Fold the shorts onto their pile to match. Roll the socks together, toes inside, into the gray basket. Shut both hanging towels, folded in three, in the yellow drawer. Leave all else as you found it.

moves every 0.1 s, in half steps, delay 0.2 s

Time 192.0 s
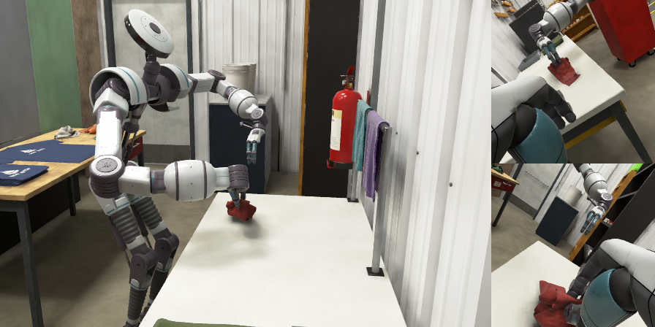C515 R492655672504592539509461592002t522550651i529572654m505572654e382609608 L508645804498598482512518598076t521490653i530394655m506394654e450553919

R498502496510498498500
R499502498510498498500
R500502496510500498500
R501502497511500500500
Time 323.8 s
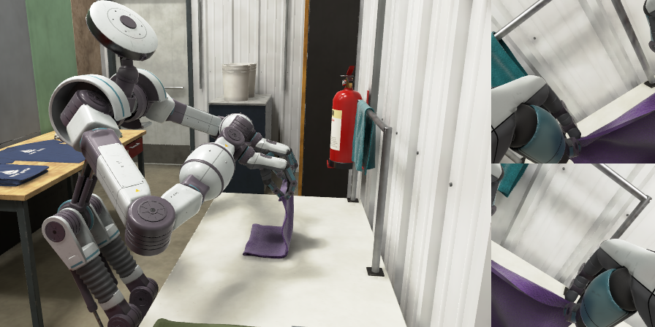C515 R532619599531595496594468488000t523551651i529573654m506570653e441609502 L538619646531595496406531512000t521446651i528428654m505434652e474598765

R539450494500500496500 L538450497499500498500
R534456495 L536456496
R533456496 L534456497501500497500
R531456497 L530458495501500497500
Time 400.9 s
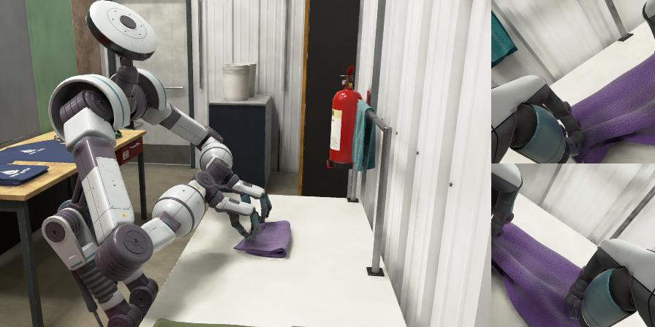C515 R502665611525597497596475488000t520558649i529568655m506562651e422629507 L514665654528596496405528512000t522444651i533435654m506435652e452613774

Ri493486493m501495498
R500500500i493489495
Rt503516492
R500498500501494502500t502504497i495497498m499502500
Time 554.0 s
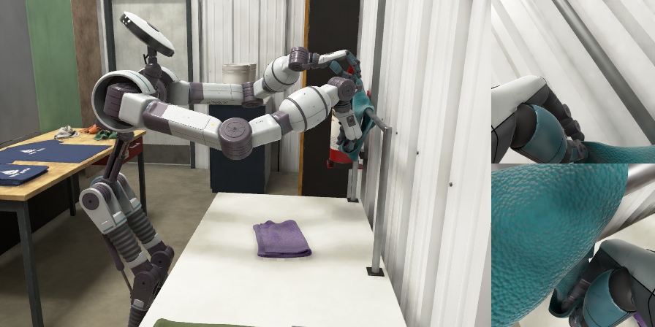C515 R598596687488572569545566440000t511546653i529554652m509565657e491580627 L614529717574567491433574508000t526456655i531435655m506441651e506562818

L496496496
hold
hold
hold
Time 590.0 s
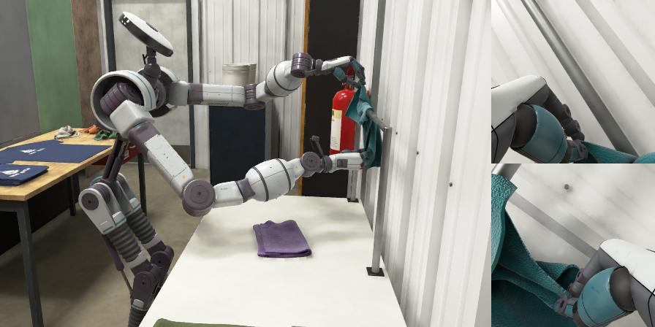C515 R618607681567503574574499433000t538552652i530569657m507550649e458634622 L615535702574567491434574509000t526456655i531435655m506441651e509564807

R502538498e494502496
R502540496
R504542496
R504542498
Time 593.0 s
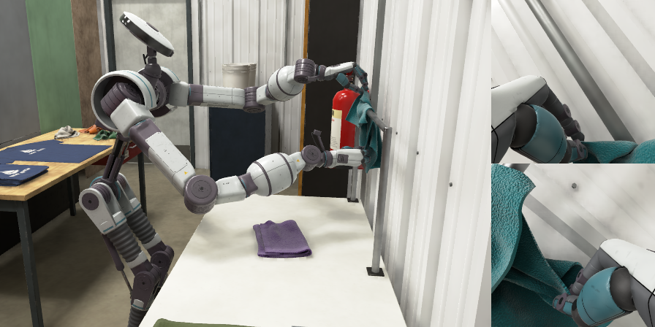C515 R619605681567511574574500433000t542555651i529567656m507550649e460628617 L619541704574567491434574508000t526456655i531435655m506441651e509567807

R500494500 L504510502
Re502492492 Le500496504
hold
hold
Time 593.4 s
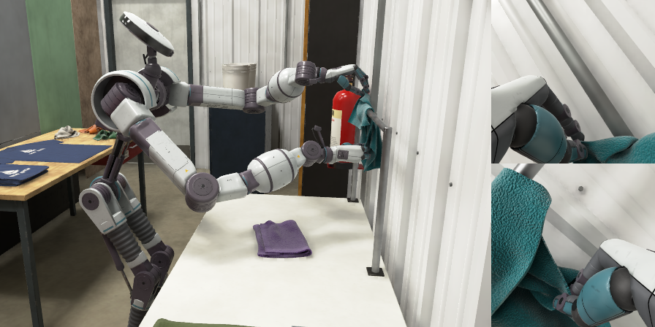C515 R619603682567514573574500433000t542555651i529567656m507550649e461626616 L620544705574567491434574508000t526456655i531435655m506441651e509569807

hold
hold
hold
R502504500 L502504500
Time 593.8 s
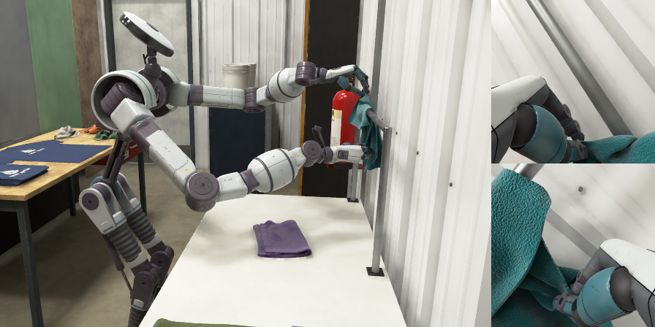C515 R619603682567514573574500433000t542555651i529567656m507550649e461625615 L620544705574567491434574508000t526456655i531435655m506441651e509568808

hold
R502504500
hold
hold
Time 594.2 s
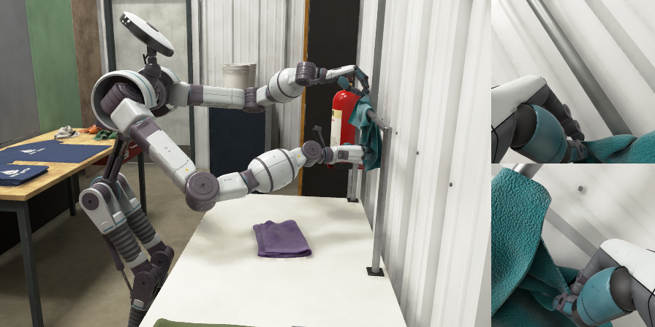C515 R619603682567514573574500433000t542555651i529567656m507550649e461625615 L620544705574567491434574508000t526456655i531435655m506441651e509568808

hold
hold
Lt499468487i498517492m501499499
Lt497490495i499499498m500487502
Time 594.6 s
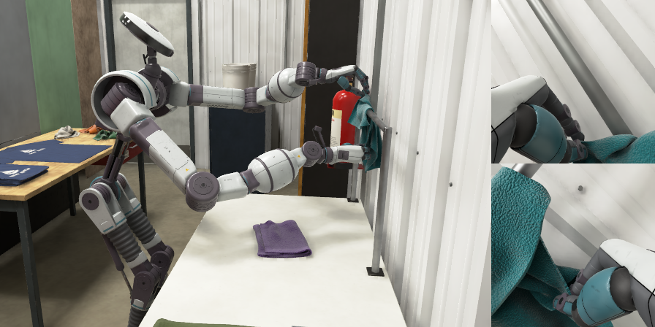C515 R619603682567514573574500433000t542555651i529567656m507550649e461625615 L620544705574567491434574508000t526456655i531435655m506441651e509568808

Lt495508498i499487499m500478503
Lt495513499i499481501m500480503
Lt497515500i499484500m500486502
Lt499508500i499493499m500495500
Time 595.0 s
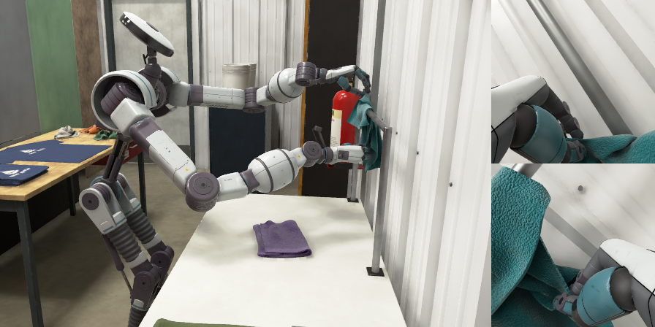C515 R619603682567514573574500433000t542555651i529567656m507550649e461625615 L620544705574567491434574508005t524455653i531430654m506429653e509568808

Lt500502500i500500499
hold
L492492502t500503500i500497500m500497500
L482482506t500506500i500493500m500493500
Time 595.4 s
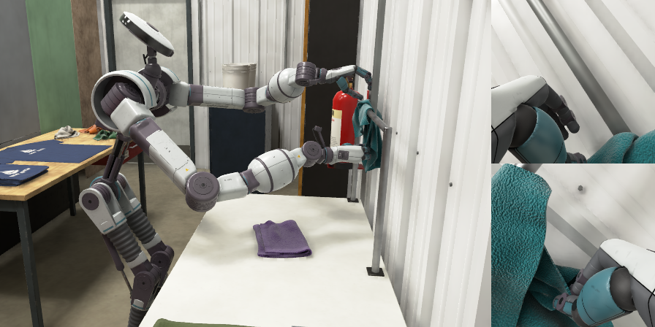C515 R619603682566514573574500433000t542555651i529567656m507550649e461625615 L620544705574567491434574508032t521468653i530416654m506416654e509568808

L474472510t500506500
L468470512
L464474516500502502500
L458480519
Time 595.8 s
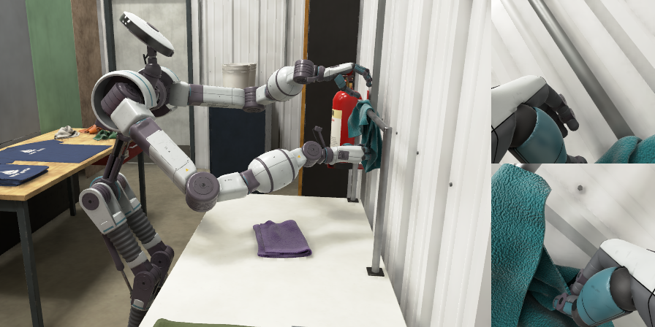C515 R619603682566514573574500433000t542555651i529567656m507550649e461625615 L617541706574567491434574508042t521473653i530410654m506410654e508567809

L456486527502506506500e483486546
L452490531502512510500e479482556
L452492537502514512500e475482562
L452496537502514512500
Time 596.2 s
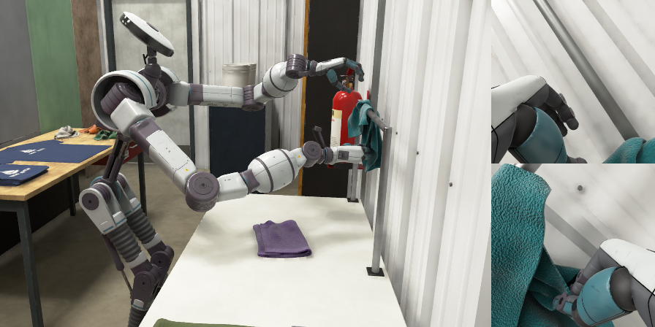C515 R619603682566514573574500433000t542555651i529567656m507550649e461625615 L609537709573568489433573510044t521474653i530409654m506409654e506565815

L458494535502514510500
L462496533502512510500
L468500532502510510500
L472500528502508508500
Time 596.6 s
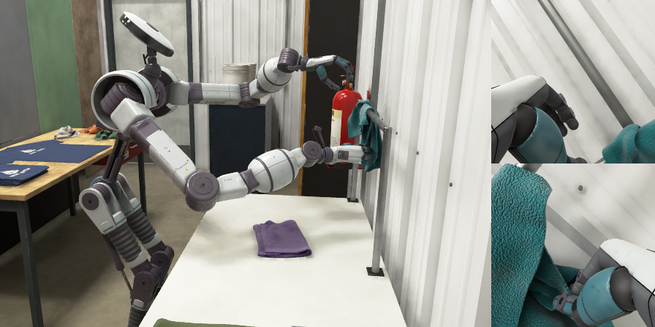C515 R619603682566514573574500433000t542555651i529567656m507550649e461625615 L599536717566573484429568518044t521474653i530409654m506409654e501563827

L482500518
L492500508
hold
hold
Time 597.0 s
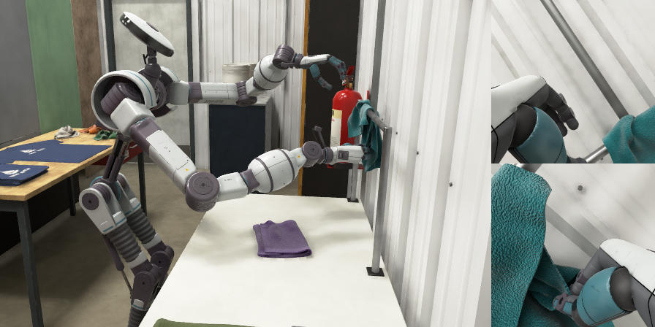C515 R619603682566514573574500433000t542555651i529567656m507550649e461625615 L593536722562576481427565523044t521474653i530409654m506409654e497562834

hold
hold
hold
L500498500
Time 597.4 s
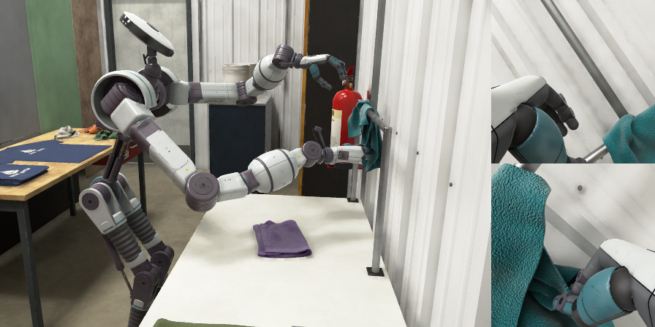C515 R619603682567514573574500433000t542555651i529567656m507550649e461625615 L593536722562576481427564523044t521474653i530409654m506409654e497562834

L500498500
hold
hold
hold
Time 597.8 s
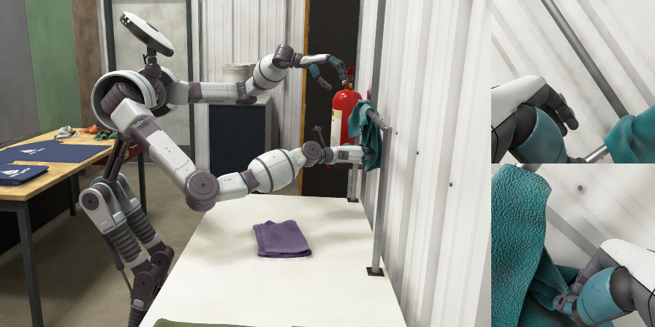C515 R619603682566514573574500433000t542555651i529567656m507550649e461625615 L593535722562576481427564522044t521474653i530409654m506409654e497562834

hold
Rt487523489i500476489m500503501
Rt484506497i500492496m499516504
Rt480483501i502513499m499525505
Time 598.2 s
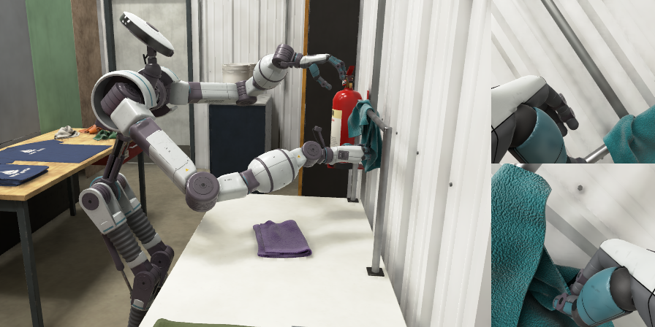C515 R619603682566514573574500433000t542555651i529567656m507550649e461625615 L593535722562576481427564522044t521474653i530409654m506409654e497562834

Rt480473502i503521499m499528504
Rt480471502i502521498m500517501
Rt494484501i501512500m500514501
Rt499496500i500503500
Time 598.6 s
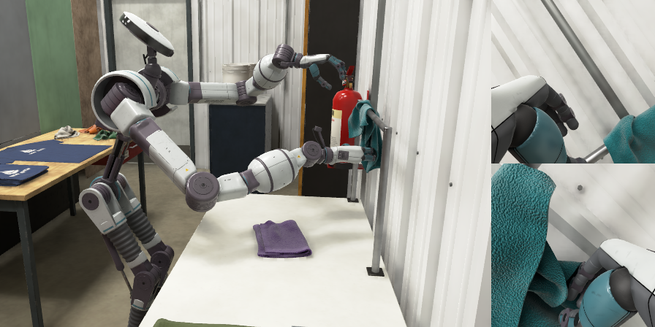C515 R619603682567514573574500433024t523536653i530582655m506578654e461625615 L593535722562576481427564522044t521474653i530409654m506409654e497562834

hold
Rt501502500
hold
R498498498
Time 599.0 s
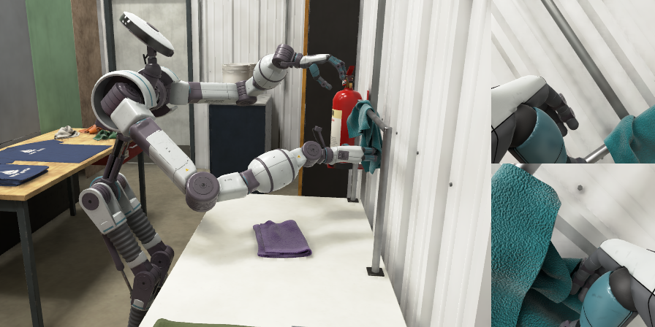C515 R619603682567514573574500433041t520527653i530589654m506588654e461625615 L593535722562576481427564522044t521474653i530409654m506409654e497562834

R498492494502500498500
R496486490504500496500
R496484488504500496500
R494482486504500496500
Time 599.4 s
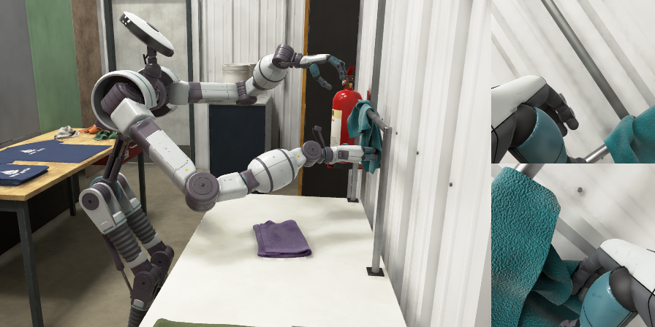C515 R619602681567513573574500433040t521528653i530589654m506588654e461625615 L593535722562576481427564522044t521474653i530409654m506409654e497562834

R494480486506500496500
R494478484508500494500
R496476484508500494500
R496474482508500494500
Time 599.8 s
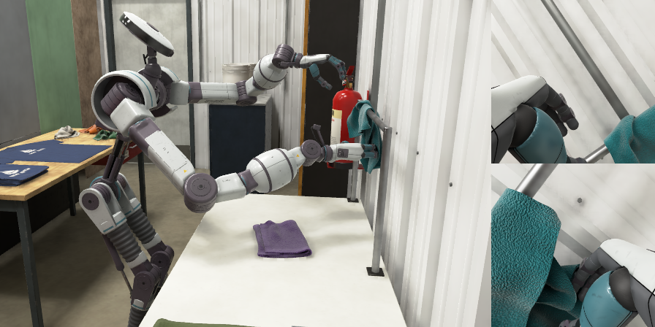C515 R618598678567508574574500433040t521528653i530589654m506588654e460626614 L593535722562576481427564522044t521474653i530409654m506409654e497562834

R496468482508500492500
R496470482508500492500
R498468482508500492500
R498468484508500492500
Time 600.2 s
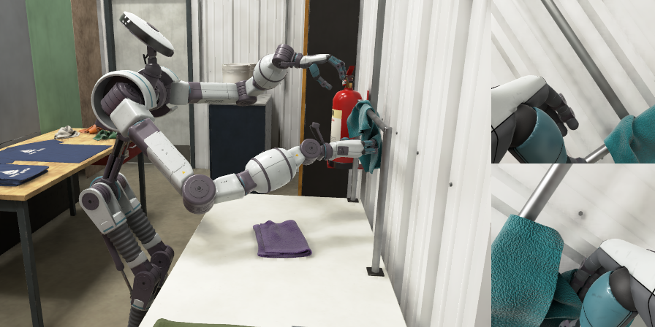C515 R617592675567501574574500433040t521528653i530589654m506588654e459627613 L593535722562576481427564522044t521474653i530409654m506409654e497562834

R498470486510500492500
R498472486510500492500
R498474488508500492500e498506504
R498476488506500492500e500504504
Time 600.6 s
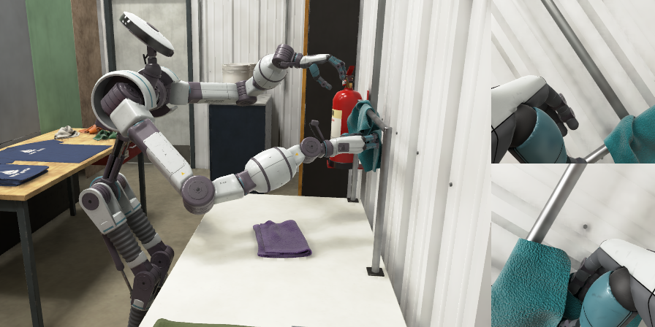C515 R616585671567493574574501433040t521528653i530589654m506588654e458628614 L593535722562576481427564522044t521474653i530409654m506409654e497562834

R498478490506500492500e500504506
R500480492506500494500
R500482492506500496500
R500486494504500496500
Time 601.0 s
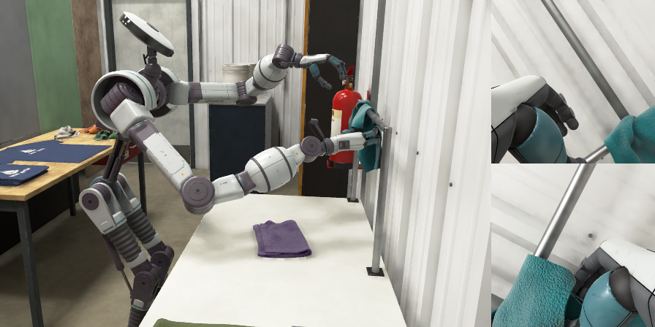C515 R616580669566486574574500433040t521528653i530589654m506588654e458628615 L593535722562576481427564522044t521474653i530409654m506409654e497562834

hold
hold
hold
hold
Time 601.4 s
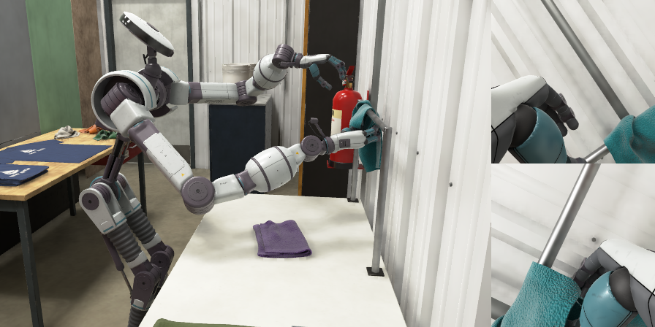C515 R616578668566483573574500433040t521528653i530589654m506588654e458629616 L593535722562576481427564522044t521474653i530409654m506409654e497562834

R500498500
hold
hold
hold
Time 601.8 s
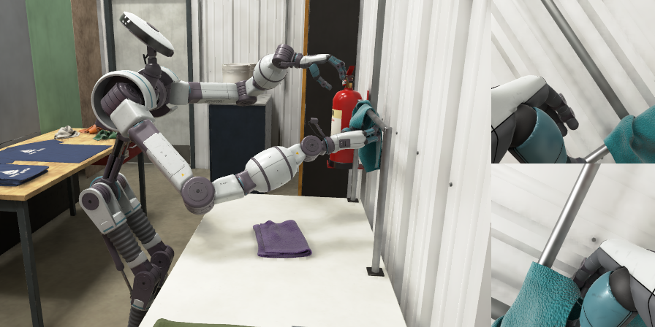C515 R616578668566483573574500433040t521528653i530589654m506588654e458629616 L593535722562576481427564522044t521474653i530409654m506409654e497562834

hold
hold
hold
hold
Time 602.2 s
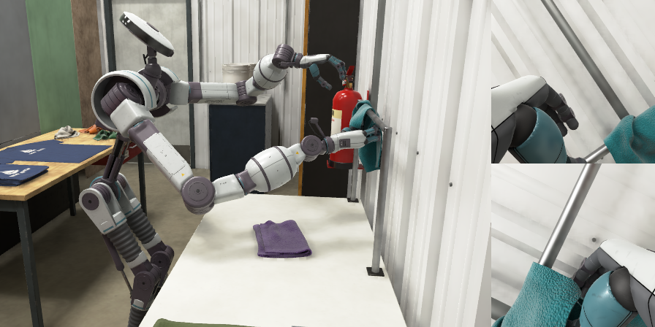C515 R616578668566483573574500433040t521528653i530589654m506588654e459629616 L593535722562576481427564522044t521474653i530409654m506409654e497562834

hold
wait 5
R496504490502500500500t501503500i500498500m500497500
R494510480502498500500t501504500i500496500m500495500
R494514472502496498500t500504500
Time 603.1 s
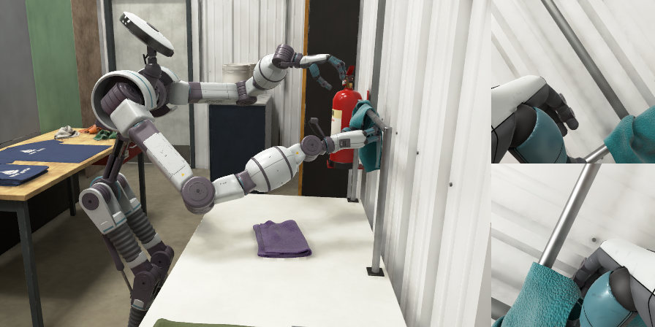C515 R616578668566483573574500433040t521528653i530588654m506588654e459629616 L593535722562576481427564522044t521474653i530409654m506409654e497562834

R494512470502496498500t500499500i500501500m499500500
R492514468502494498500t501510498i500494499m500497499
R492510464504494498500t502521495i500487497m500493498
R494506462506492496500t502523494i500485497m501492498
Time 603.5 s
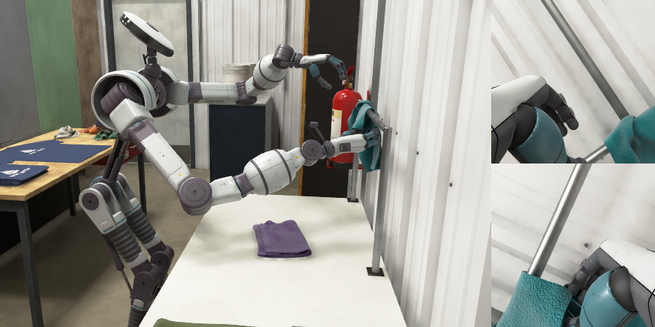C515 R615580663564481574576500435033t521531653i530586654m506584654e456628612 L593535722562576481427564522044t521474653i530409654m506409654e497562834

R496504462506490496500t499492502i500504501m500503501
R499500460506488494500
R498498466506488494500
R498500480i500503501
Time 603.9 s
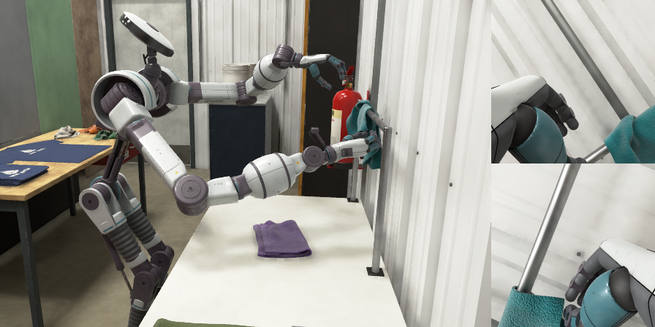C515 R614581655559477577580500439016t522543651i530578653m506580654e454625604 L593535722562576481427564522044t521474653i530409654m506409654e497562835

hold
hold
hold
R500500500
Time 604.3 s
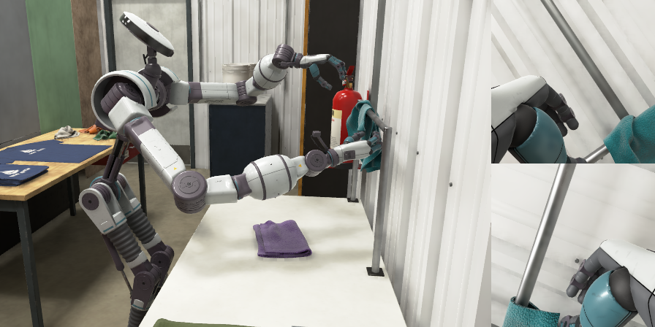C515 R613581652555474579582500443030t521533653i530583655m506583654e453620599 L593535722562576481427564523044t521474653i530409654m506409654e497562834

hold
hold
hold
hold
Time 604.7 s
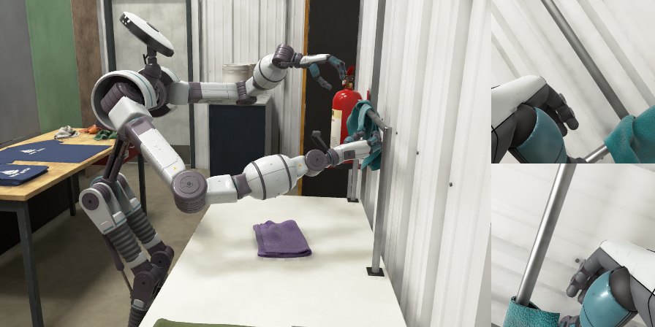C515 R613581652555474579582500443030t521533653i530583655m506583654e453620599 L593535722562576481427564522044t521474653i530409654m506409654e497562834

hold
hold
hold
hold
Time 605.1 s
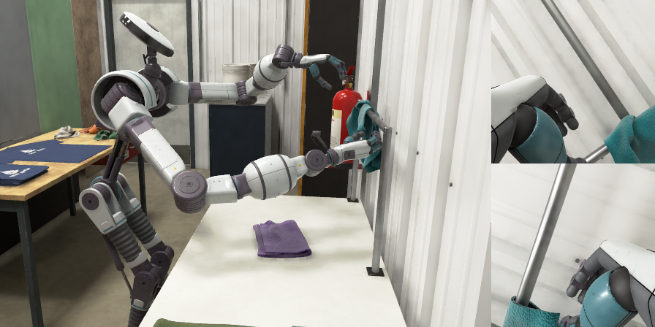C515 R613581652555474579582500443030t521533653i530583655m506583654e453620599 L593535722562576481427564522044t521474653i530409654m506409654e497562834

hold
hold
hold
hold
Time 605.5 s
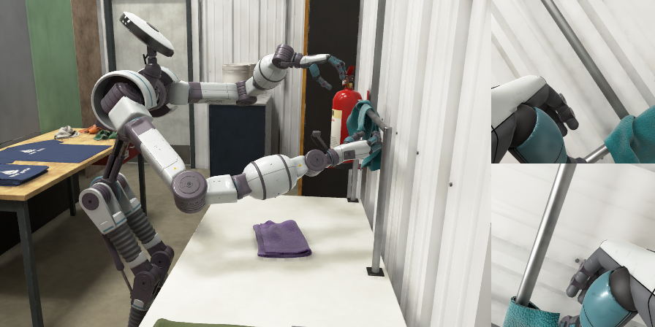C515 R613581652555474579582500443030t521533653i530583655m506583654e453620599 L593535722562576481427564522044t521474653i530409654m506409654e497562834

hold
hold
hold
hold
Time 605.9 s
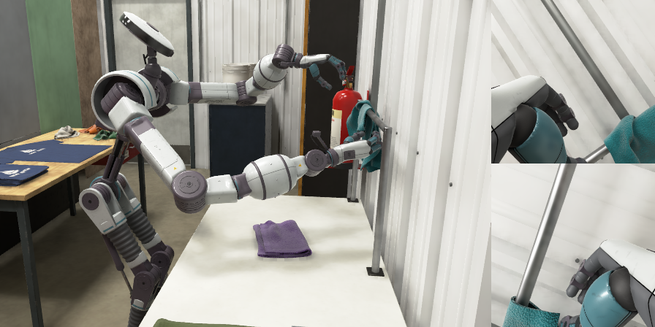C515 R613581652555474579582500443030t521533653i530583655m506583654e453620599 L593535722562576481427564522044t521474653i530409654m506409654e497562834

hold
hold
hold
hold
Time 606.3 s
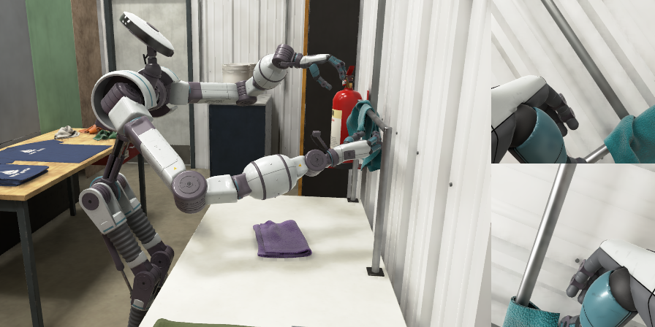C515 R613581652555474579582500443030t521533653i530583655m506583654e453620599 L593535722562576481427564522044t521474653i530409654m506409654e497562834

hold
hold
hold
hold
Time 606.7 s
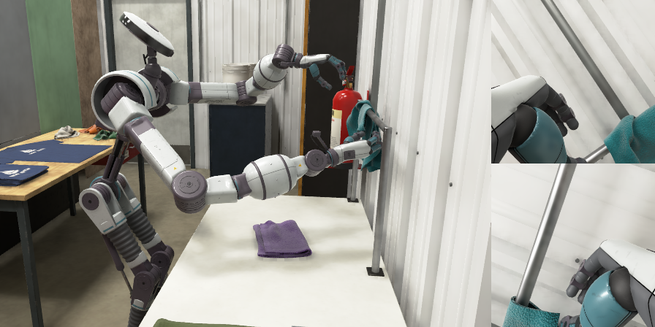C515 R613581652555474579582500443030t521533653i530583655m506583654e453620599 L593535722562576481427564522044t521474653i530409654m506409654e497562834

hold
hold
hold
hold
